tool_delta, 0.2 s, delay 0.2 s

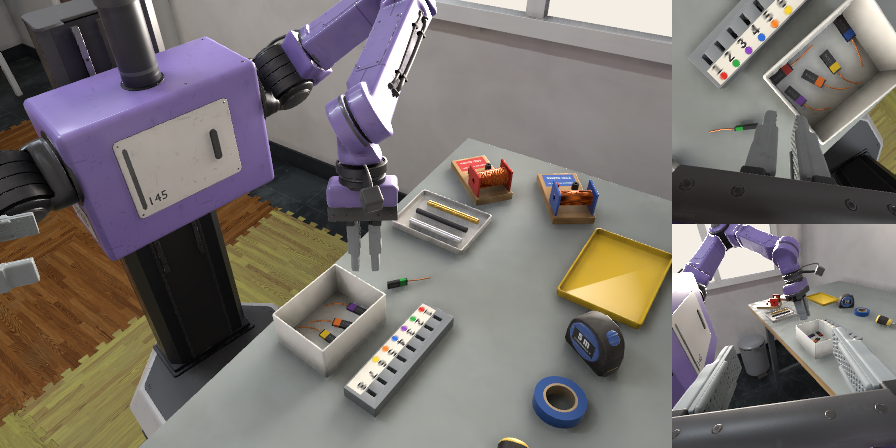R -394 415 477, 90 13 41, 42 -9 -90, 94. L 1 569 584, -1 96 -26, -100 1 7, 17. Camera 1452, -5 65 76, 100 7 0

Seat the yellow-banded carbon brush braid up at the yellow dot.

R500500500500500500500 L526517505517497604500
